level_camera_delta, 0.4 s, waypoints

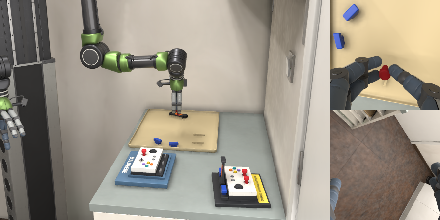R -492 531 1269, 37 82 -45, 52 -58 -63, 126, tips 0 -75 146, 12 74 147, -12 74 147. L 50 578 1714, 0 100 -3, 2 3 100, 10, tips 0 14 146, 12 -13 146, -12 -13 147. Base. Camera 1534, 0 32 95, 100 0 0

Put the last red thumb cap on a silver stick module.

R500500500i500500500m500500500 L439489347499548501490t500496499i500500500m500508497 B500500500
